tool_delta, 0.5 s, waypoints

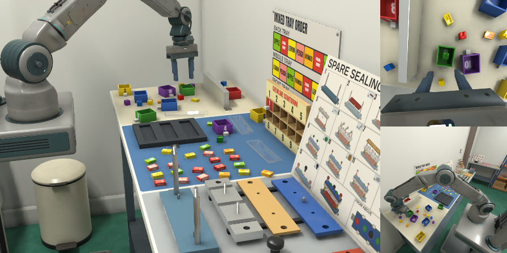R -39 502 1848, 3 99 -10, -89 -2 -46, 54. Base. Camera 558, -1 36 93, 100 3 0

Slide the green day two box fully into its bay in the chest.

R494498498500502525503 B500500500
